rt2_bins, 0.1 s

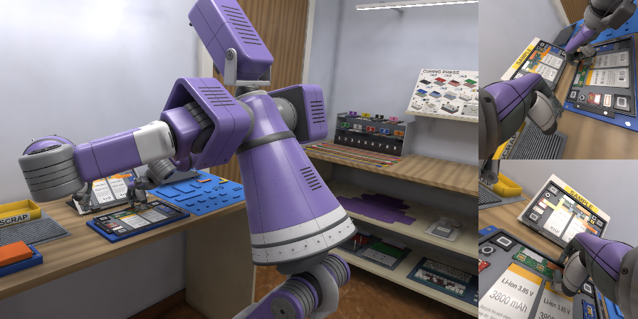R 485 111 817, 13 4 -99, 99 -3 13, 7, tips 17 31 106, 18 63 108, 7 43 74, -10 40 66. L 468 293 877, 0 0 -100, -70 71 0, 0, tips 21 -44 80, 18 -48 125, 7 -43 74, -10 -40 66. Base. Camera -536 728 1316, 64 -72 -25, -74 -67 5

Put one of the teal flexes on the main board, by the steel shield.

0 128 126 135 128 128 130 235 128 128 128 128 128 128 128 128 128 128 128 128 129 120 127 128 128 128 255 128 128 128 128 128 128 128 128 128 128 128 128 128 128 128
